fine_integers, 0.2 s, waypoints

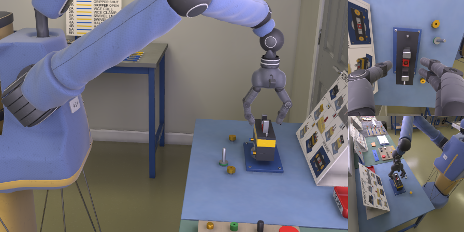R 794 -40 149, 0 0 -100, -100 8 0, 68, tips 0 -46 176, 15 45 178, -15 44 178. Base. Camera 500 -1492 680, -1 94 -34, 100 1 1
79407,-3956,14873,21273,-23085,-18,6832,0,-4627,17644,1517,4469,17810,-1517,4441,17815,0,0,0

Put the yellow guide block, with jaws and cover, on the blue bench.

79426,-3947,14640,21310,-23072,-18,6861,0,-4650,17647,1517,4502,17814,-1517,4474,17819,12,-10,-2
